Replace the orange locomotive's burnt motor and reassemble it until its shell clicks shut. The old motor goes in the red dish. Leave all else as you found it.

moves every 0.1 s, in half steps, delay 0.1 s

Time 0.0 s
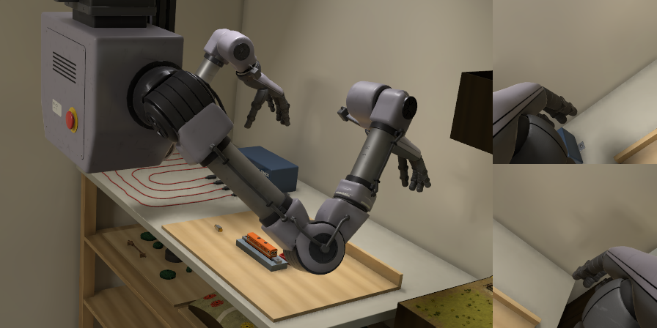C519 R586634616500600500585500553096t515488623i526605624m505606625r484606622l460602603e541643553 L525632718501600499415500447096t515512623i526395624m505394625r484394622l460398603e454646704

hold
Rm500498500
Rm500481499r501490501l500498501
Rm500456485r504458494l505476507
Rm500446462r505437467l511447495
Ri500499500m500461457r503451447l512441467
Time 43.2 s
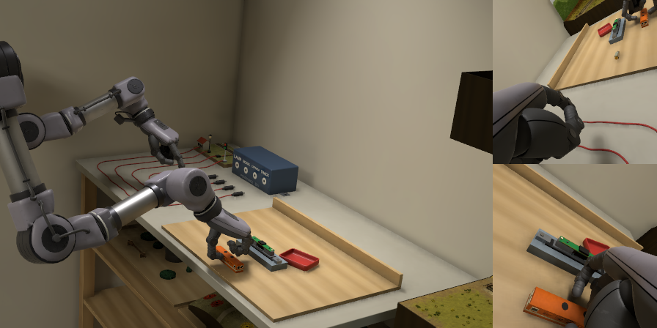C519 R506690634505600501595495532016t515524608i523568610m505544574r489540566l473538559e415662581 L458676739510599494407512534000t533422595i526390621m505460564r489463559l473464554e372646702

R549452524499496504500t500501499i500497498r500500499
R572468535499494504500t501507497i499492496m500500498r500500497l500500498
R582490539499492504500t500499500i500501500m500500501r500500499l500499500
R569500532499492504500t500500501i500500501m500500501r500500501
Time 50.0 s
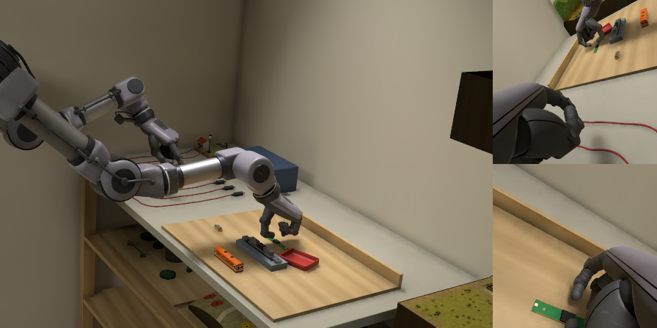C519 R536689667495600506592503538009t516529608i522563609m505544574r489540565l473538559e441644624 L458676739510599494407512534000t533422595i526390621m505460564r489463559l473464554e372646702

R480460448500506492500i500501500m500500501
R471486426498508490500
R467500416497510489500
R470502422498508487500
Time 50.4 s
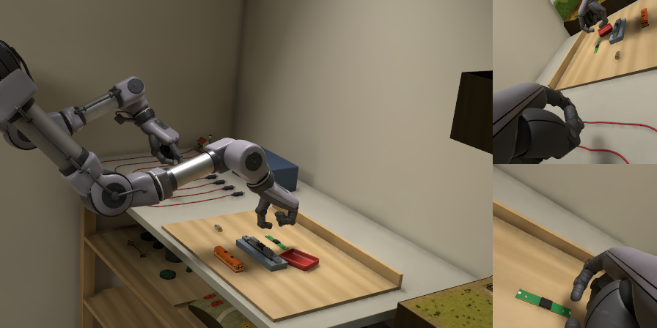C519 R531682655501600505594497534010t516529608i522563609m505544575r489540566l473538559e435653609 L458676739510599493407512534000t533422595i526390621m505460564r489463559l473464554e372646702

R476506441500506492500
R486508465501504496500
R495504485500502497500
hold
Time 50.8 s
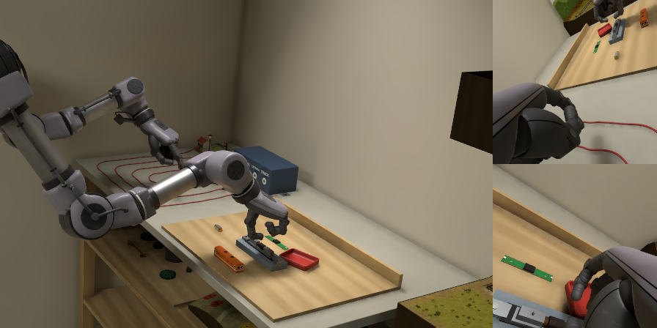C519 R527682644507600505595491530010t516529608i522564609m505544575r489540566l473538559e430657599 L458676739510599493407512534000t533422595i526390621m505460564r489463559l473464554e372646702

hold
hold
R493516507
R489528514500502500500
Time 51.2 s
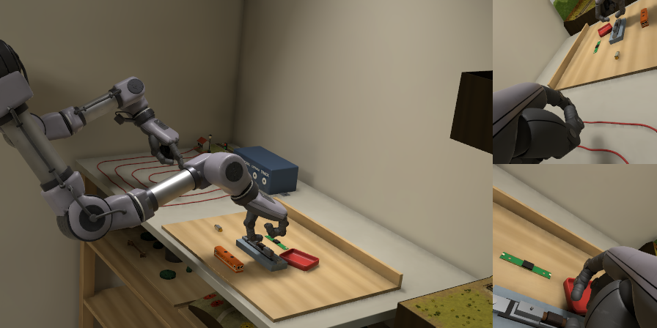C519 R527684644508600505595491530010t516529608i522564609m505544575r489540566l473538559e429657599 L458676739510599494407512534000t533422595i526390621m505460564r489463559l473464554e372646702

R490530513
R497524506
R499514501
hold
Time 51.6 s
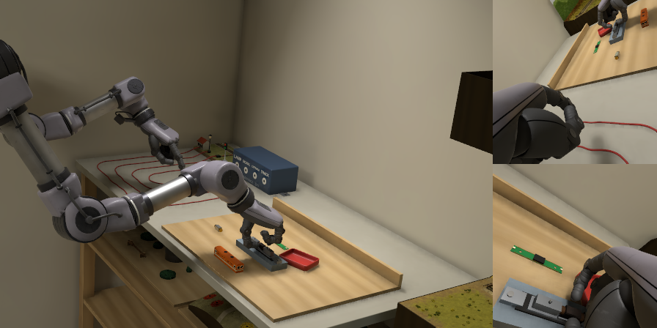C519 R525689646508600504595491529010t516529608i522564609m505544575r489540566l473538559e427659601 L458676739510599494407512534000t533422595i526390621m505460564r489463559l473464554e372646702

hold
R500500500t500502500i500499500
Rt500505500i500495500
hold
Rt500504500i500495500
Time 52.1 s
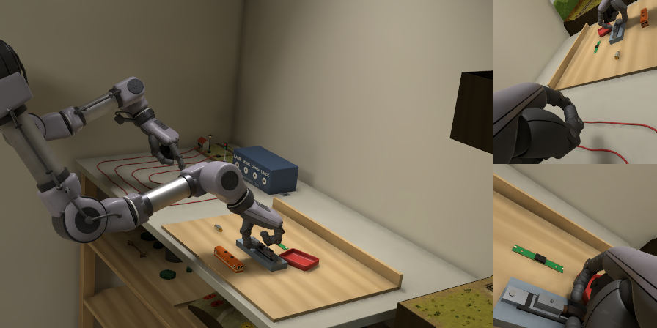C519 R525689646508600505595491529007t516531608i522562609m505544575r489540566l473538559e427659601 L458676739510599494407512534000t533422595i526390621m505460564r489463559l473464554e372646702

R500500500t500498500i500495500
Ri499495500
Ri499495500
Ri499495500
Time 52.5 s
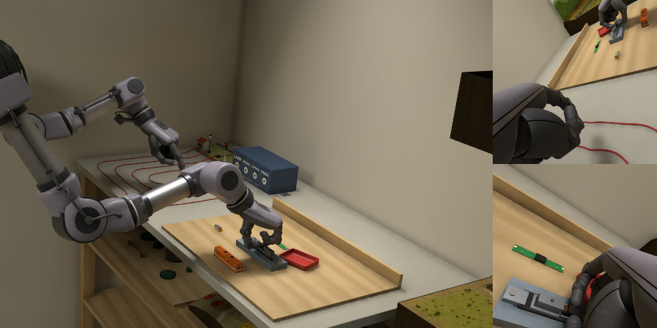C519 R525689646508600505595491529003t515531609i522555610m505544575r489540566l473538559e427659601 L458676739510599494407512534000t533422595i526390621m505460564r489463559l473464554e372646702

Rt500503499i500499499m500500499r500500499
Rt501506498i500498498m500500498r500501498l500500499
Rt501509497i500496496m500500497r500500497l500500497
Rt501506498m500500497r500500497
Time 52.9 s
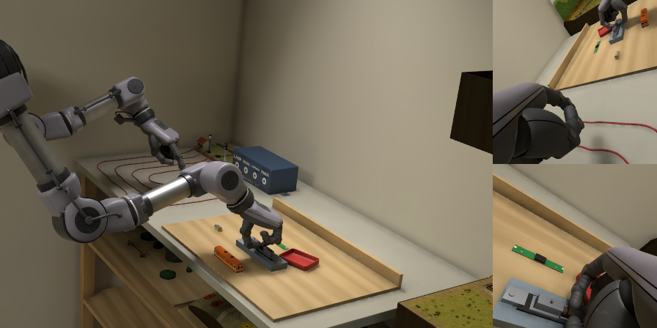C519 R525689646508600504595491529002t515532608i521554609m505544573r489540565l473538558e427659601 L458676739510599494407512534000t533422595i526390621m505460564r489463559l473464554e372646702

Rt501504499i500497498m500500497r500500497l500500498
Rt501503499i500498499m500500497r500500497l500500498
Rm500500497r500500497
Rt500503499m500500497r500501498l500501498
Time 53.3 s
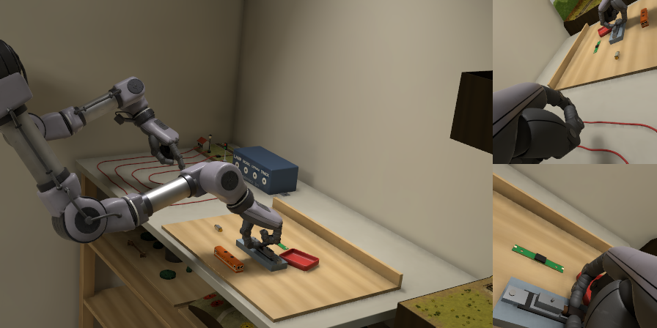C519 R525689646508600505595491529002t515532609i521554609m505544570r489540562l473538556e427659601 L458676739510599494407512534000t533422595i526390621m505460564r489463559l473464554e372646702

R500496500
R500490500
R500482500t501504499i500496498
R500476500
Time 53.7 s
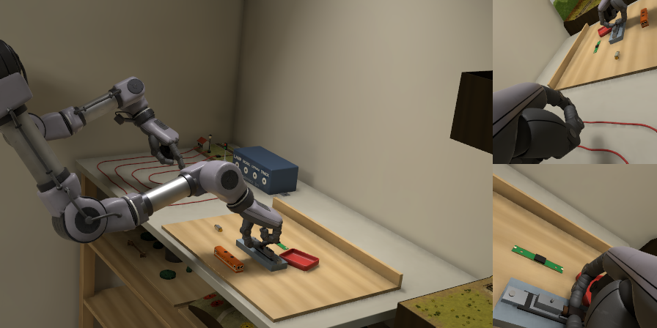C519 R525687646508600505595491529001t515533608i521554609m505544567r488541560l473539554e427659601 L458676739510599494407512534000t533422595i526390621m505460564r489463559l473464554e372646702

R500472500
R500480500
hold
hold
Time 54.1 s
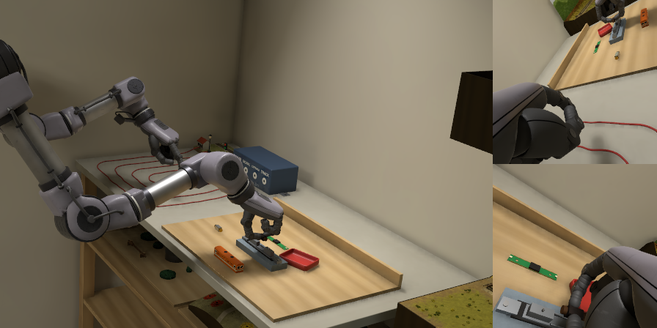C519 R525683646508600505595491529001t515533608i521554610m505544567r488541560l473539554e428658600 L458676739510599494407512534000t533422595i526390621m505460564r489463559l473464554e372646702

hold
R517496497500508503500
R535492492499516504500
R555490489497524506500
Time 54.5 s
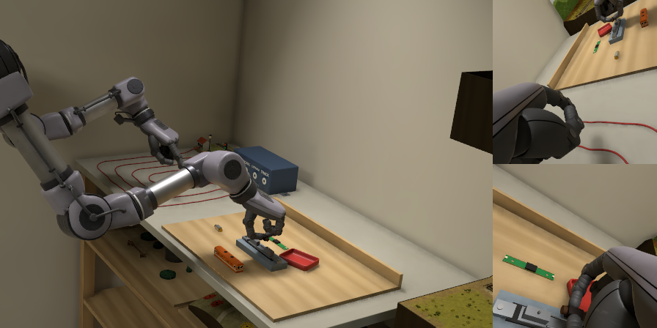C519 R529682645506600504597493524001t515533608i521554610m505544567r488541560l473539554e431656603 L458676739510599494407512534000t533422595i526390621m505460564r489463559l473464554e372646702

R567498484496530507500
R574500482496534507500
R570504484496534507500t501504499i500495498m500500499r500501499
R546518489499524504500t501505498i500495497m500501498r500501498l500501499
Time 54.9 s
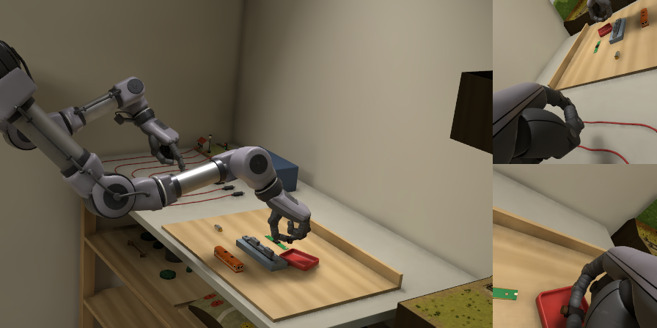C519 R542682642501600501600499503001t515533608i521554610m505544567r488541559l473539554e440648611 L458676739510599494407512534000t533422595i526390621m505460564r489463559l473464554e372646702

R524532495499512501500i500494497m500501498r500501498l500501498
R507526498t501506498i500494496m500501498r500501498
Rt501505498m500500498
Rt501503499i500496498m500500499
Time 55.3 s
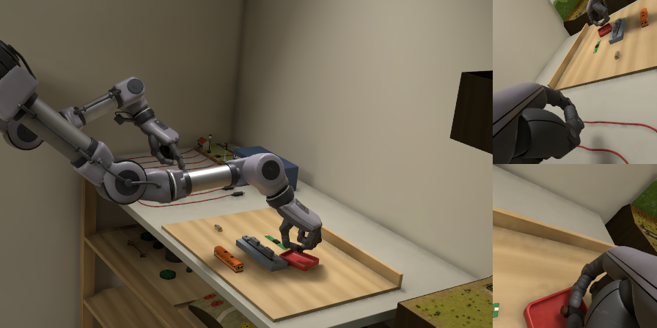C519 R547687641500600500600500495001t515533608i521553610m505545564r488543557l472540552e445642617 L458676739510599494407512534000t533422595i526390621m505460564r489463559l473464554e372646702

Rm500499501r500499501l500500501
R500504500m500499502r500499502
R501514499m500500502
R501524499m500500502l500499501
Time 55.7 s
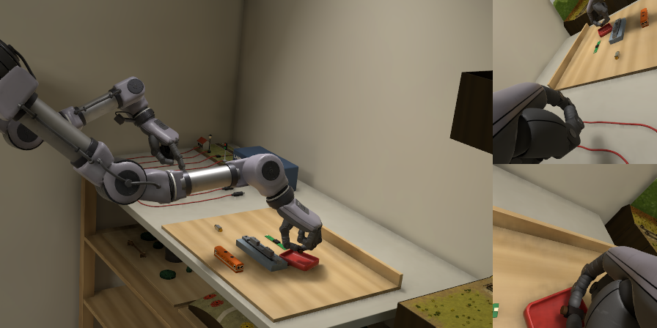C519 R547688641500600500600500495000t515533608i521553610m505544565r488542558l472540553e445642617 L458676739510599494407512534000t533422595i526390621m505460564r489463559l473464554e372646702

R500524500
R500520500t500502499i500497498
R500512500t500501500i500499500m500500499l500501500
Rt500499500i500501500l500501499
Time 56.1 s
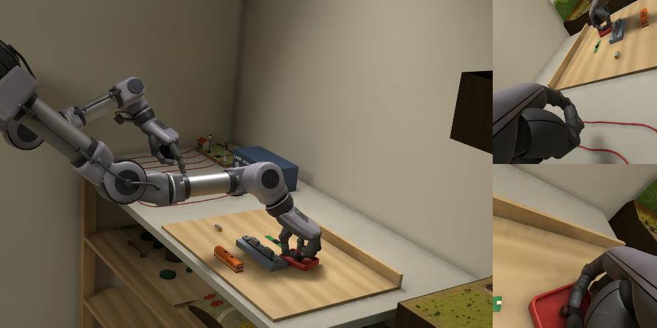C519 R547692640500600500600500495001t515533608i521553610m505544567r488542559l473539553e445642617 L458676739510599494407512534000t533422595i526390621m505460564r489463559l473464554e372646702

hold
Rt500499500i500501500
Rt500499500i500501500
Rt500497500i500503500
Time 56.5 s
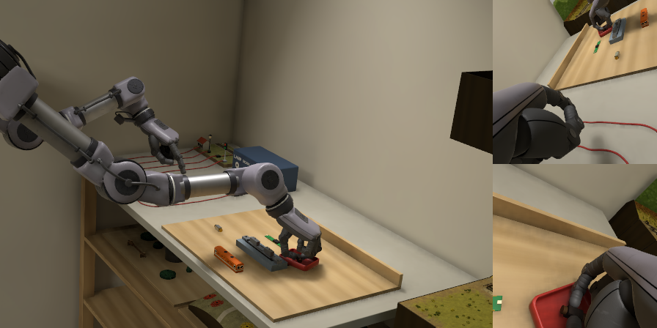C519 R547692640500600500600500495003t515532609i522555610m505544566r488542559l472540552e445642618 L458676739510599494407512534000t533422595i526390621m505460564r489463559l473464554e372646702

Rt500497500i500504500m500500501r500500501l500500501
Rt500499500i500505500m500500504r500499504l500499504
Rt500501500m500500506r500499505l500498505
Rt500502500m500500506r500499505
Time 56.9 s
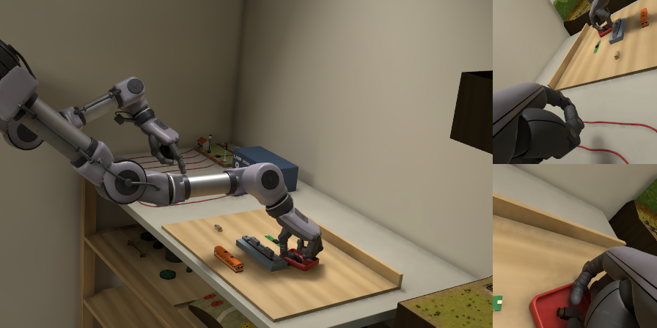C519 R547692641500600500600500495008t515530609i522560610m505544569r489541562l473539556e445642618 L458676739510599494407512534000t533422595i526390621m505460564r489463559l473464554e372646702

Rl500499502
hold
hold
R500480500t500498500i500503500l500500501
R497460503m500500501
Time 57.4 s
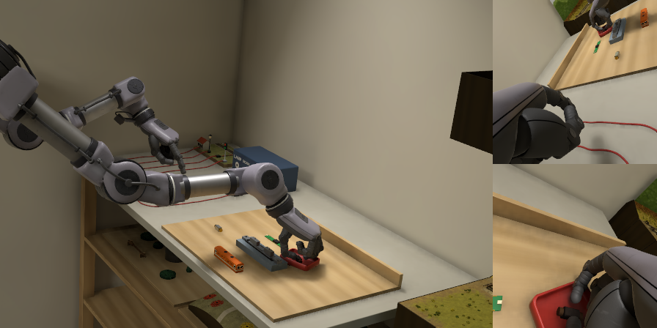C519 R547692641500600500600500495006t515531609i522561610m505544573r489541565l473538558e445642618 L458676739510599494407512534000t533422595i526390621m505460564r489463559l473464554e372646702

R479450516500498500500r500499501l500500501
R458458532500494500500
R439476547500488500500r500500501
R429492557499486501500i500500499
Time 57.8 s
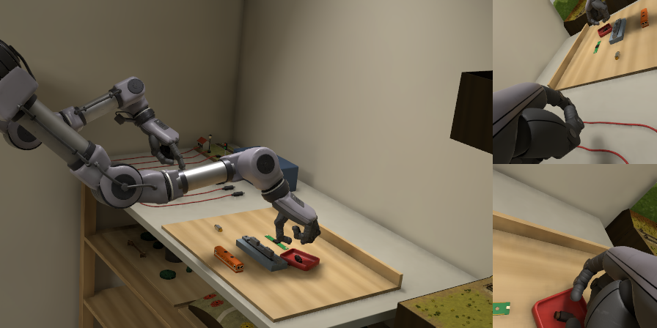C519 R543683644501600500600500497010t515529609i522564610m505544574r489540566l473538559e442645616 L458676739510599494407512534000t533422595i526390621m505460564r489463559l473464554e372646702

R424500560499486501500
R421502563501486501500
R423502562501486501500
R424502560499486501500
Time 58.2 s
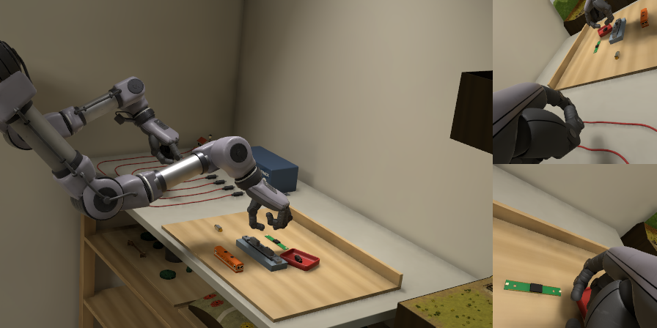C519 R524682658500600500600500509010t515529609i522564609m505544574r489540566l473538559e428655621 L458676739510599494407512534000t533422595i526390621m505460564r489463559l473464554e372646702

R425500562499486501500
R427502560501486501500
R431508556501488501500
R442518547500490500500
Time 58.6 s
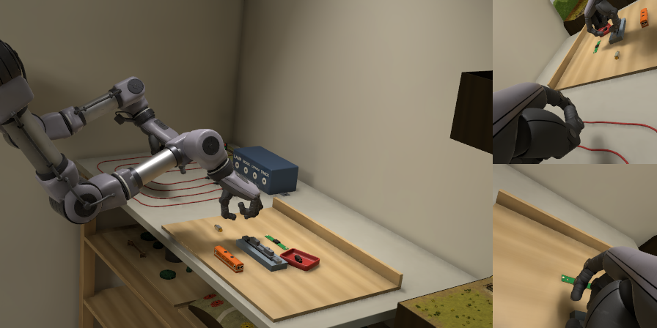C519 R508682671500600500598500519010t515529609i522564609m505544574r489540566l473538559e415660630 L458676739510599494407512534000t533422595i526390621m505460564r489463559l473464554e372646702

R463528531500494500500
R485534513
R496524502
R500508500500498500500
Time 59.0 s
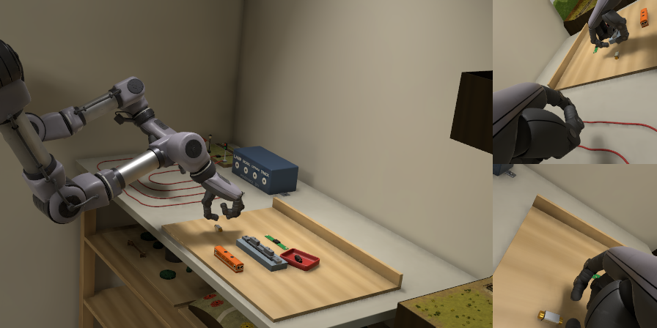C519 R501687677500600500597500522010t515529609i522564609m505544574r489540566l473538559e410661632 L458676739510599494407512534000t533422595i526390621m505460564r489463559l473464554e372646702

hold
hold
R496512510
R491526519501498501500
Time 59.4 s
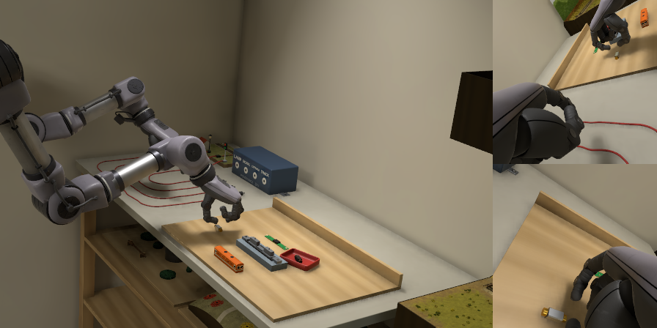C519 R501689677500600500597500523010t515529609i522564609m505544574r489540566l473538559e409661632 L458676739510599494407512534000t533422595i526390621m505460564r489463559l473464554e372646702

R491528516
R497522506
R500514503
hold
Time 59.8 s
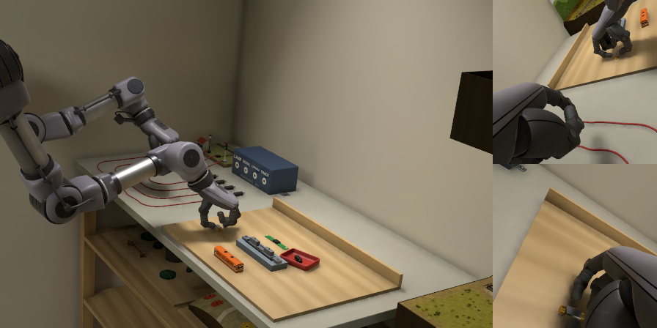C519 R499694680500600500597500524010t515529609i522564609m505544574r489540566l473538559e408661632 L458676739510599494407512534000t533422595i526390621m505460564r489463559l473464554e372646702

hold
Rt501502500i500499500
Rt501505500i500495500
Rt500505500
Ri500495500
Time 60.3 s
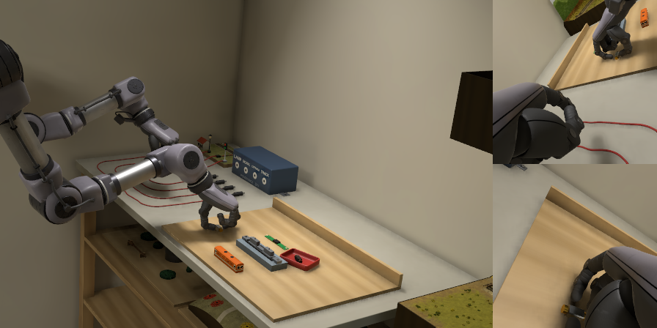C519 R499694680500600500597500524005t516532609i522561609m505544574r489540566l473538559e408661632 L458676739510599494407512534000t533422595i526390621m505460564r489463559l473464554e372646702

Rt500502500i500495500
Rt500502500i499495500
Rt500500499i500498500
Rt500501499i500499499r500500499
